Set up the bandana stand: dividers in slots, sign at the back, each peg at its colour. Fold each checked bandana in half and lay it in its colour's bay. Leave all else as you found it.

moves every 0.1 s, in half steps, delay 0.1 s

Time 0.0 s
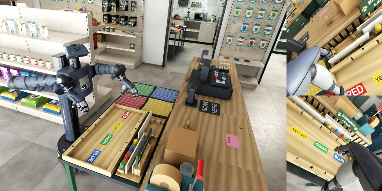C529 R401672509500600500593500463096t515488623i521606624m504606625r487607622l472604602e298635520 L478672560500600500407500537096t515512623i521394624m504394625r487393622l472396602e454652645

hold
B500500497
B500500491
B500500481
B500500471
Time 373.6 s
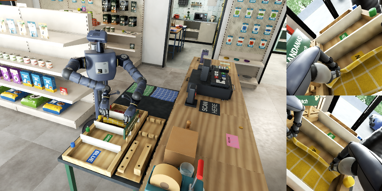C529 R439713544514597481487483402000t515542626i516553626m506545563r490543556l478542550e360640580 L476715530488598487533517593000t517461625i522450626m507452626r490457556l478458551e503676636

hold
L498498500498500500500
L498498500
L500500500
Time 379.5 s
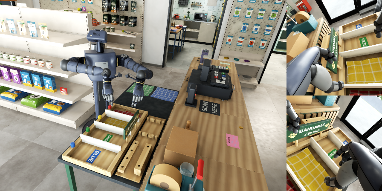C529 R450676543518598498508496400038t515511624i515583625m507544574r490540566l479539560e359624582 L490677544483598495496504600057t515489625i524417625m507417625r490460566l479461560e518659643

R515484497504494499500 L519482517505490503500e510484509
R511490498502496499500 L512490509504494501500e507486506
L505494503
hold
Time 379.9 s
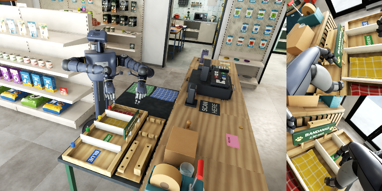C529 R453673543519598502513500401038t515511624i515583625m507544574r490540566l479539560e361624583 L495673548481598497487500599057t515489625i524417625m507417625r490460566l478461560e520656645

R498498500
Re501492502
hold
hold
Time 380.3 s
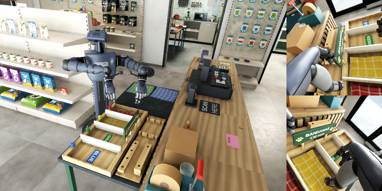C529 R453673542519598502514499401038t515511624i515583625m507544574r490540566l479539560e361623583 L495673548482598498487500599057t515489625i524417625m507417625r490460566l478461560e520655645

R500500500502500500500 L500500500500498500500
Lt500503500i499496501m499505499
L500500502500500500500t500510501i497489502m498518490
L500500502t500517500i494485501m499536470
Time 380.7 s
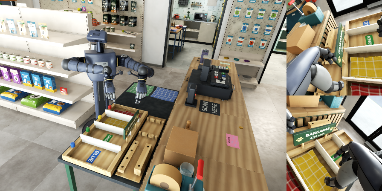C529 R453672542519598503514500401038t515511624i515583625m507544574r490540566l479539560e361623583 L495673548482598497486500599058t515490625i524416625m506418625r490460566l479461560e520655645

Lt500519498i494483497m500531460
Li494489497m502519462
hold
Lm500501492
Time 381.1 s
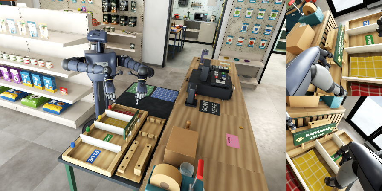C529 R453673542519598503514500401038t515511624i515583625m507544574r490540566l479539560e361623583 L495673548482598497486500599068t515510624i517398625m506455584r490460566l479461560e520656646

Lt500501500m500500497
hold
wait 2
B500500505
B500500513
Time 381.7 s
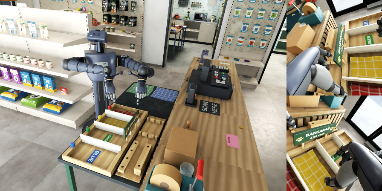C529 R453673542519598503514500401038t515511624i515583625m507544574r490540566l479539560e361623583 L495673548482598497486500599072t515512623i515395624m506456574r490460566l479461560e520656646

B500500524
R503500503 B500500534
L503500503 B500500543
L503500503 B500500551
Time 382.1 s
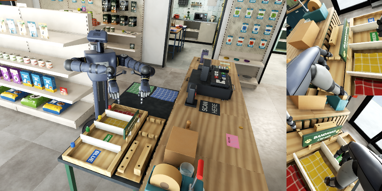C529 R462673546519598504520500402038t515511624i515583625m507544574r490540566l479539560e368623581 L504673554482598496480500598071t515512623i515395624m506456574r490460566l479461560e523656653

B500500558
R501500502 B500500565
L501500502 B500500570
B500500575
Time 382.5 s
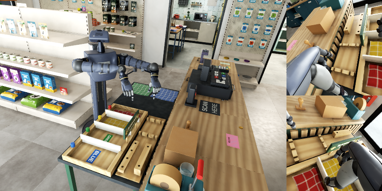C529 R487673559518598507536500407038t515511624i515583625m507544574r490540566l479539560e388623578 L526673574483598493464500593071t515512623i515395624m506456574r490460566l479461560e528656675

L501498502 B500500579
B500500582
B500500583
B500500583
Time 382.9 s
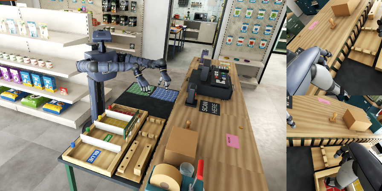C529 R516673584515598511556500417038t515511624i515583625m507544574r490540566l479539560e416623579 L551673607485598490444500583072t515512623i515395624m506456574r490460566l479461560e530656706

B500500581
B500500579
B500500576
L498500500 B500500572
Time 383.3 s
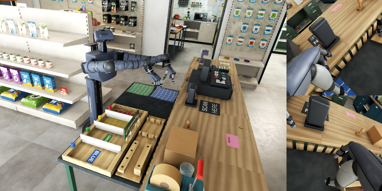C529 R540673616512598514574500433038t515511624i515583625m507544574r490540566l479539560e443623587 L568673647487598486425500567072t515512623i515395624m506456574r490460566l479461560e524656737

B500500566
B500500559
B500500551
B500500543
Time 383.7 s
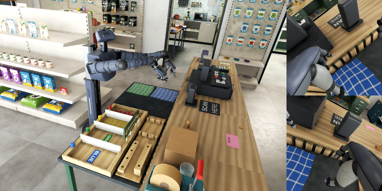C529 R553673646509598516586500449038t515511624i515583625m507544574r490540566l479539560e464623598 L574673682491598484414500551072t515512623i515395624m506456574r490460566l479461560e513656762

L499500496 B500500534
R499500496 B500500525
B500500515
R499500496 L499498496
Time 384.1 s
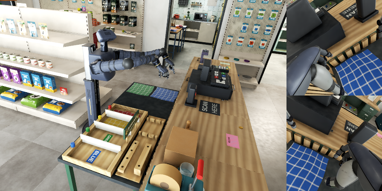C529 R557673662508598517591500459038t515511624i515583625m507544574r490540566l479539560e474623606 L574673700492598483409500541072t515512623i515395624m506456574r490460566l479461560e505656773

hold
hold
hold
hold
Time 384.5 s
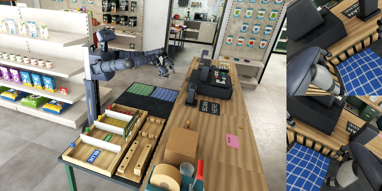C529 R557673663507598517592500460038t515511624i515583625m507544574r490540566l479539560e475623606 L574673702493598483408500540072t515512623i515395624m506456574r490460566l479461560e504656774

Lt500499500i500501500
R500508500 L500508500t500491501i500509501
R500518500 L498518500t500489501i500512501
R500534500 L500534502t500485501i500515501
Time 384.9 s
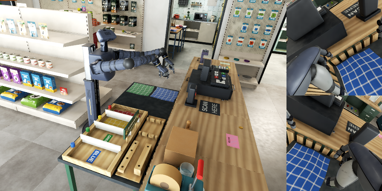C529 R557673663508598517592500460038t515511624i515583625m507544574r490540566l479539560e475623606 L574673702493598483408500540067t515509624i515398624m506456574r490460566l479461560e504656774

R500546500 L500546502t500487500i500513500
R500560502 L500560502t500489500i500506500
R500570502 L500570502t500494500i500505500
R500574502500498500500e508530502 L498576501500498500500t500494500i500506500r500500499
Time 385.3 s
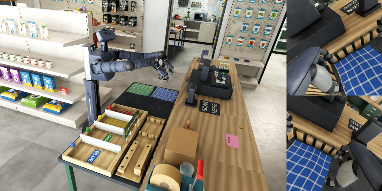C529 R557683663507598517592500460038t515511624i515583625m507544574r490540566l479539560e476628605 L574683702493598483408500540042t515492624i515415625m506456574r490460566l479461560e503661776

R500576502e506528501 L498576501t500499500i500502500r501500500
R500574502 L498576501
R500574502 L499576504
R500576502 L499576504
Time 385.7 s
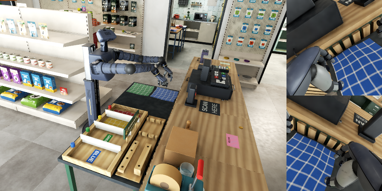C529 R557699664507598517592500461038t515511624i515583625m507544574r490540566l479539560e478635606 L574699702493598483408500539037t515489624i515418625m506456574r490460566l479461560e501668777

R500574502 L500572502r499500500
R500566502e506532508 L498564501e491522502
R500554502 L498554501500498500500e493516503
R500536500 L500538502
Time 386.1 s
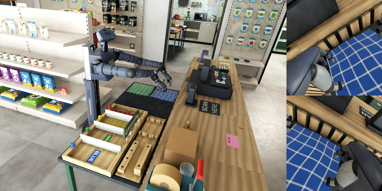C529 R557714664507598517592500461038t515511624i515583625m507544574r490540566l479539560e479644607 L574714703493598483408500539038t515489624i515417625m506456574r490460566l479461560e499675778

R500524500500498500500 L500524500
R500510500
L498504500
hold
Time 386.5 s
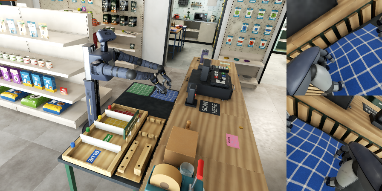C529 R557720664507598517592500462038t515511624i515583625m507544574r490540566l479539560e480647608 L574720703493598483408500539038t515489624i515417625m506456574r490460566l479461560e498677778

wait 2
R500502500 L500502500
R500506500 L500506500
R500514500 L498512500499500498500
R500518500 L498518500
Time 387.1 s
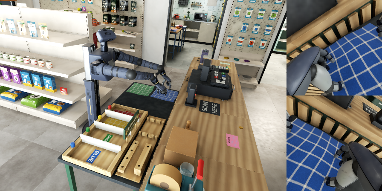C529 R557721664507598517592500461038t515511624i515583625m507544574r490540566l479539560e480648608 L574721703493598483408500539038t515489624i515417625m506456574r490460566l479461560e498677778

R498520500 L500520500
R498520500500500498500 L500520500
R500520500 L500516500500500498500
R500514500 L500512500
